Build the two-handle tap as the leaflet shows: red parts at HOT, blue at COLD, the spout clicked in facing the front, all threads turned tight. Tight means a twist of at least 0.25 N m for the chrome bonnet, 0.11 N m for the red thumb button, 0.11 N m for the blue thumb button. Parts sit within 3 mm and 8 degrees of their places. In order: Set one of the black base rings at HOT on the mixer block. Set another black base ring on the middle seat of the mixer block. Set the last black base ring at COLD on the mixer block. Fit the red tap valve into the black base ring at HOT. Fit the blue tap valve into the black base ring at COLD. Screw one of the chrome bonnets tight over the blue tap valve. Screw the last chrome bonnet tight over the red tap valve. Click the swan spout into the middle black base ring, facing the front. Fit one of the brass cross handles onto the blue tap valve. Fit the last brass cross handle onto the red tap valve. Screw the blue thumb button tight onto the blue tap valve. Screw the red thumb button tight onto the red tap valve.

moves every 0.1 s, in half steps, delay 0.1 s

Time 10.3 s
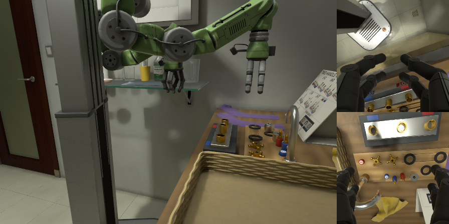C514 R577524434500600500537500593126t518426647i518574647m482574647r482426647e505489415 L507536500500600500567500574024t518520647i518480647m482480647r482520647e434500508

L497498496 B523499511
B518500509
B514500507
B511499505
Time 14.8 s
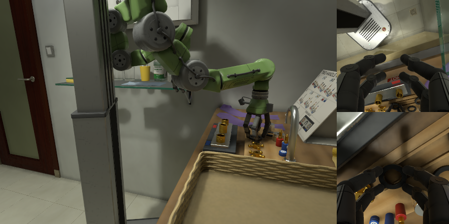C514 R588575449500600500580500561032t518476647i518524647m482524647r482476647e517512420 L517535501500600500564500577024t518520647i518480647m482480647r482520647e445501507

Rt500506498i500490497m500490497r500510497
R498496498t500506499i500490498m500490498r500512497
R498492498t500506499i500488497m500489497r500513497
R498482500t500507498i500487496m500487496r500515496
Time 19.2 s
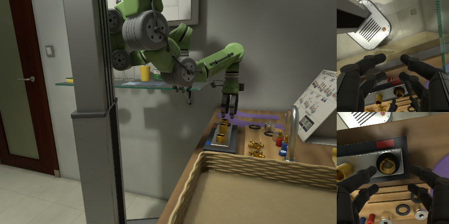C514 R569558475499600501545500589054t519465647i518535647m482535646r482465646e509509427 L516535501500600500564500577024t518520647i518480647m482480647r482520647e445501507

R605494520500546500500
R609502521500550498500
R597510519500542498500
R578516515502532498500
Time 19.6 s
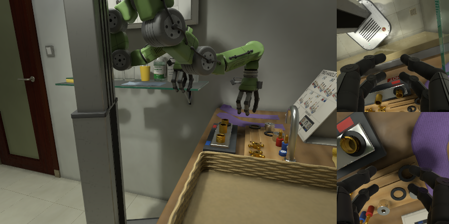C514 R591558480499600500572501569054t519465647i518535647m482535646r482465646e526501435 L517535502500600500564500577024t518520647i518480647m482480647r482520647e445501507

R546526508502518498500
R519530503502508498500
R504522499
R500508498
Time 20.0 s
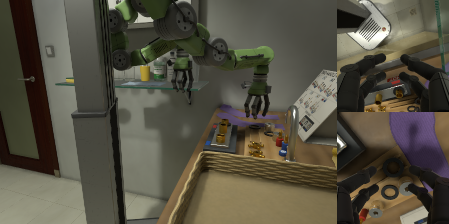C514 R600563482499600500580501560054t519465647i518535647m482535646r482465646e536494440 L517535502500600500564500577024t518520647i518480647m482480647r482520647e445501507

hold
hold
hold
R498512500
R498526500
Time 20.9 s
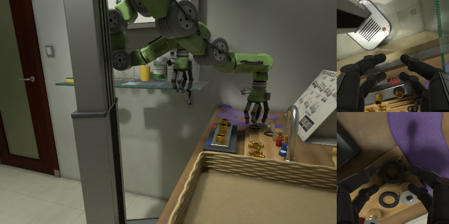C514 R600571482500600500580500561054t519465647i518535647m482535646r482465646e537494441 L517535502500600500564500577024t518520647i518480647m482480647r482520647e445501507

R498512498
hold
hold
Rt500503500i500497500m500497500r500503500
Rt500509500i500492500m500492500r500508500
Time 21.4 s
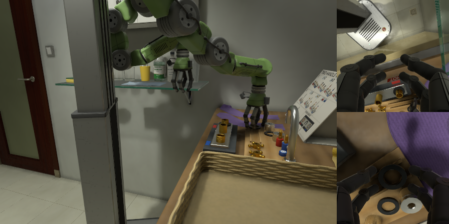C514 R600575482500600500580500560054t519465647i518535647m482535646r482465646e537493441 L517535502500600500564500577024t518520647i518480647m482480647r482520647e445501507

Rt500512500i500488500m500488500r500512500
Rt500511500i500488500m500488500r500512500
Rt500503499i500495499m500495499r500505499
Rt500505498i500492498m500492498r500507498
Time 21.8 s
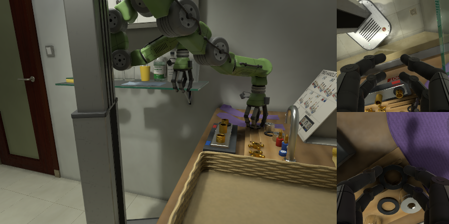C514 R600575482500600500580500560032t519477647i518525647m482525647r482476647e537493441 L517535502500600500564500577024t518520647i518480647m482480647r482520647e445501507

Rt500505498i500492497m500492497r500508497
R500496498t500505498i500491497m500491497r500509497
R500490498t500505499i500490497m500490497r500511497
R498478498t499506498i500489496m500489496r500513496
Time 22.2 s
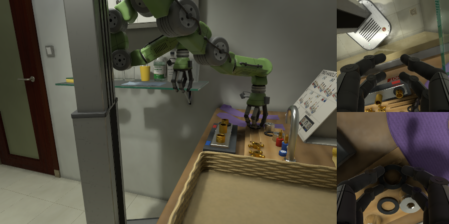C514 R600575482500600500580500560028t519479645i518523646m482523646r482476646e537493441 L516535502500600500564500577024t518520647i518480647m482480647r482520647e445501507

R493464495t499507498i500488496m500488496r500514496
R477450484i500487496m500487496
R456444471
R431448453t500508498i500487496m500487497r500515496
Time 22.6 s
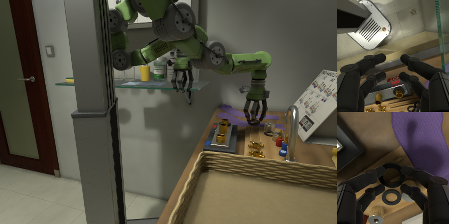C514 R597566480501600500580499561017t518483644i518516644m482516644r482483644e533497439 L517536502500600500564500577024t518520647i518480647m482480647r482520647e445500507

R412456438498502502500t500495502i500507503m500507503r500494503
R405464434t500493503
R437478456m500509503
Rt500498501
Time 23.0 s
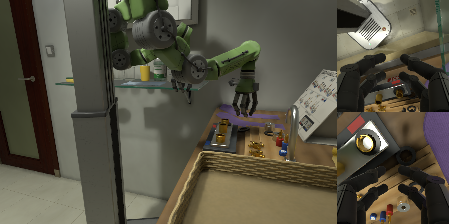C514 R580557468501600501580499560022t518480646i518518646m482518646r482482646e517507428 L516535501500600500564500577024t518520647i518480647m482480647r482520647e445500507

hold
hold
R504506509495486497500t500496500i500505500m500504500r500495500
R507514519493470493500t500490500i500510500m500510500r500490500
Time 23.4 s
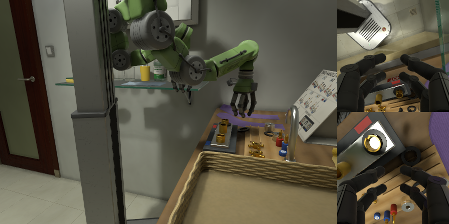C514 R579557468500600500580500561025t518479647i518520646m482520646r482480646e515508427 L517536502500600500564500577024t518520647i518480647m482480647r482520647e445501507

R511520528490450490500i500510500m500510500r500490500
R514526532487434484500t500494500
R514528534488426480500
R514528534490428477500
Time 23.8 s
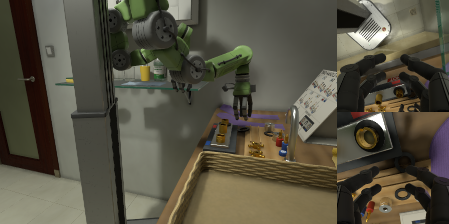C514 R583562474511599493549501587045t518469647i518530646m482530646r482470647e516508431 L516535501500600500564500577024t518520647i518480647m482480647r482520647e445501507

R513524530495442481500
R510520523498460486500
R504510511501480492500
hold
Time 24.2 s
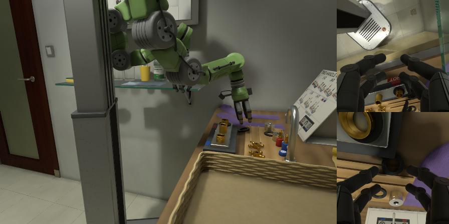C514 R586567480524597496514501599046t518469647i518531646m482531646r482469647e513509432 L517535502500600500564500577024t518520647i518480647m482480647r482520647e445501507

hold
R497498496500500500500
hold
hold
R498510498496500501500
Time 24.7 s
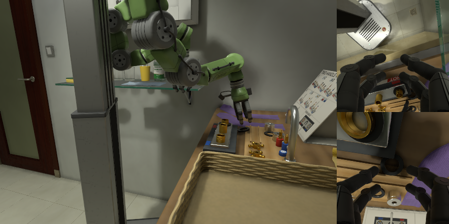C514 R586567480525597496513501599046t518469647i518531646m482531646r482469647e512510432 L517535502500600500564500577024t518520647i518480647m482480647r482520647e445501507

R498520498494500501500
R498526498492500503500
R498528498492502503500
R498528498
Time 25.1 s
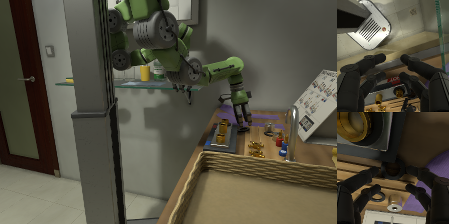C514 R586572480523597492513506599046t518469647i518531646m482531646r482469647e514509433 L516535502500600500564500577024t518520647i518480647m482480647r482520647e445501507

R498522498
R498516498
R498512498
hold
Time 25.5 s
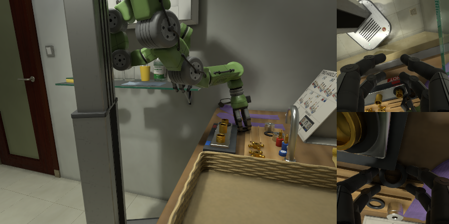C514 R586576480523597490513507599046t518469647i518531646m482531646r482469647e515509434 L517535502500600500564500577024t518520647i518480647m482480647r482520647e445501507

hold
hold
Rt500505500i500496500m500495500r500505500
Rt500510500i500490500m500490500r500510500
Rt500503499i500496499m500496499r500504499
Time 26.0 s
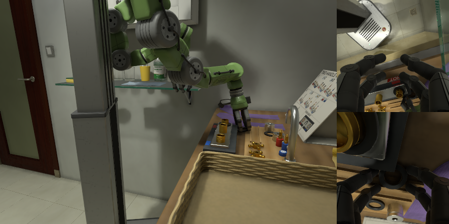C514 R586577480523597490514507599044t518470647i518530646m482530646r482470647e515509434 L517535502500600500564500577024t518520647i518480647m482480647r482520647e445501507

Rt500506498i500490498m500490498r500510498
hold
Rt500506499r500508498
R500498498t500505499i500491498m500492498r500510497
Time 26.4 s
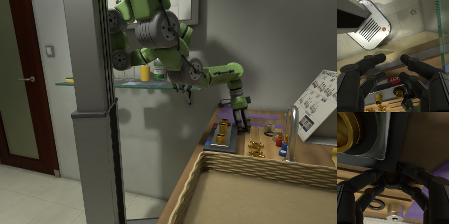C514 R586577480523597490513507599030t518478645i518524646m482523646r482476646e515509434 L516535502500600500564500577024t518520647i518480647m482480647r482520647e445501507

R500494498
R502488498
R502482498502500500500
R502476498504500501500
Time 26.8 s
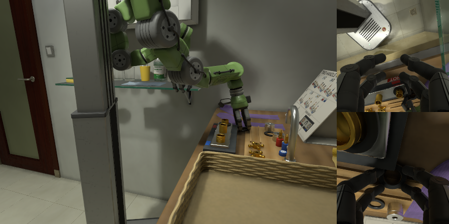C514 R586576480523597490513507599029t518478646i518524646m482523646r482476646e515509434 L517535502500600500564500577024t518520647i518480647m482480647r482520647e445501507

R501470496507498505500
R501468496509498505500
R501470496509500505500
R500478498507500505500
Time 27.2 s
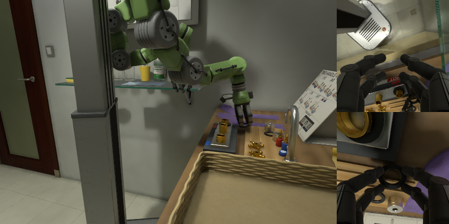C514 R587570480521598495512502599029t518478646i518524646m482523646r482476646e515509433 L517535502500600500564500577024t518520647i518480647m482480647r482520647e445501507

hold
R498496498
R498498498
hold
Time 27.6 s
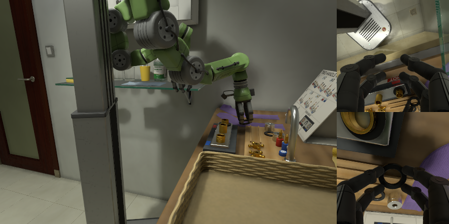C514 R587568480519598498512500599029t518478646i518524646m482522646r482476646e515509432 L517535502500600500564500577024t518520647i518480647m482480647r482520647e445501507

R498498498
R498494498
R496484499498500500500
R491472497
R482462493
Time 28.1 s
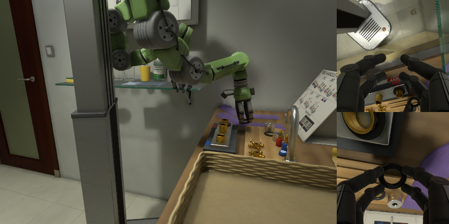C514 R586566480518598497512500599029t518478646i518524646m482522646r482476646e515508432 L517535502500600500564500577024t518520647i518480647m482480647r482520647e445501507

R468454477501502504500
R450454458501504508500
R432462437502506512500t500506499i500489497m500489497r500512497
R419472421503508516500t500507498i500487496m500488496r500514496
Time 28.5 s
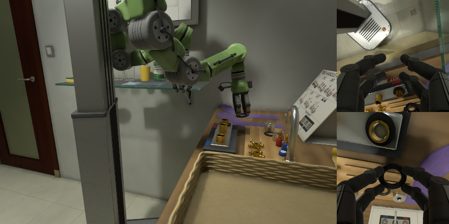C514 R580558475516599498514500599029t518478646i518524646m482522646r482476646e511509429 L517535502500600500564500577024t518520647i518480647m482480647r482520647e445501507

R414480414503510518500t500508498i500486496m500487496r500515496
R418488417501510518500
R428496427501508516500r500515495
R446508447500506512500
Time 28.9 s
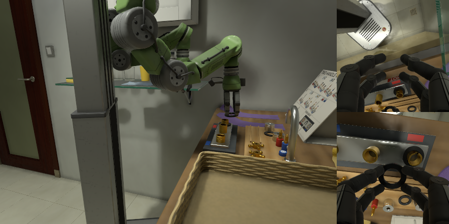C514 R563553458505600500520499598029t519478646i518523646m482522646r482476647e499511417 L516535501500600500564500577024t518520647i518480647m482480647r482520647e445501507

R468526469
R485530486t500506498i500489497m500490497r500512496
R495518495t500505498i500491497m500492498r500510497
hold
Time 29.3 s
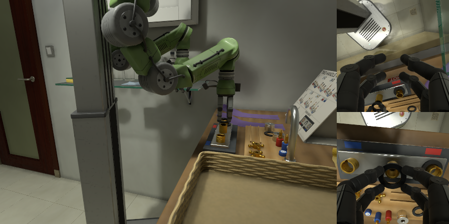C514 R555557451500600500522500597029t519478646i518523646m482522646r482476647e492513411 L516535501500600500564500577024t518520647i518480647m482480647r482520647e445501507

hold
hold
R498514500
R500528500
